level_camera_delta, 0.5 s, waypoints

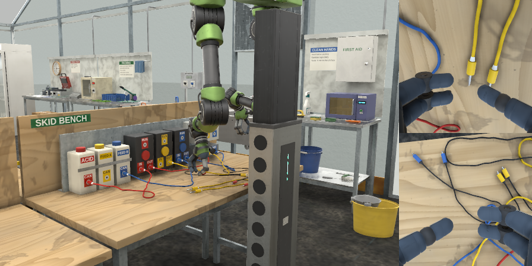R 259 344 2094, 19 97 -17, -65 0 -76, 27, tips 0 -23 129, 12 22 130, -12 21 131. L -15 469 1717, -21 98 4, 55 15 -82, 27, tips 0 23 130, 12 -22 131, -12 -21 131. Base. Camera 546, 0 16 99, 100 0 0

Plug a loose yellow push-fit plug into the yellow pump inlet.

R500500500500500500501t500499501i500501500m500500500 L502572502495502493501t500500500i500500500m500500500 B500500500
